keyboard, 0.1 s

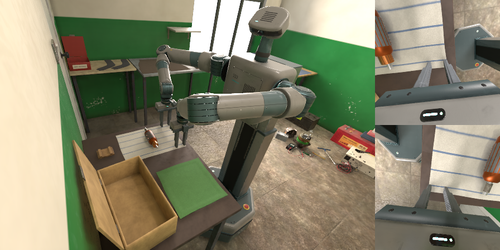R -77 723 1006, 0 100 0, -87 0 -50, 40. L 31 723 815, 0 100 0, 86 0 50, 40. Base. Camera 739, 6 58 81, 99 -10 0

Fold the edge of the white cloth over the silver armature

L> f1
